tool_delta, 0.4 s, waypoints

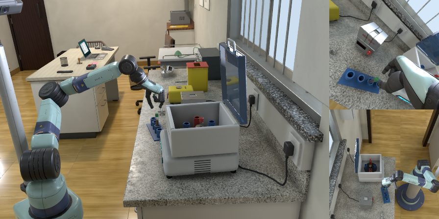R -63 518 1299, 0 100 0, 100 0 8, 12, tips 15 27 124, 15 66 125, 7 44 74, -10 40 66, -21 39 59. Camera 666, -2 38 92, 100 5 0

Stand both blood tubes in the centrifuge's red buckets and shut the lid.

R500500539498500500501t500500500i500500500m500500500r500500498l500500500
